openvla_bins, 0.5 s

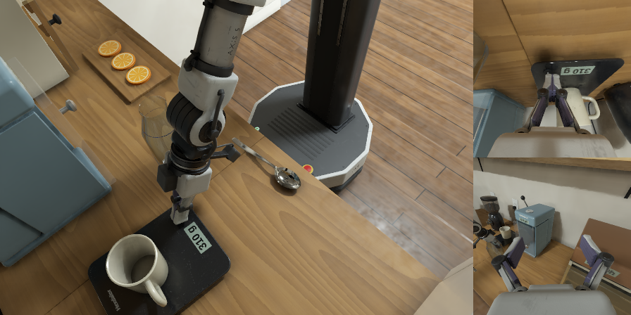R -385 -475 597, -33 85 -41, -94 -31 12, 96. L -106 106 646, -21 76 62, 57 61 -55, 0. Camera 631, -10 -53 -84

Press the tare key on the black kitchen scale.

128 127 128 128 128 128 255 129 132 134 128 128 128 0
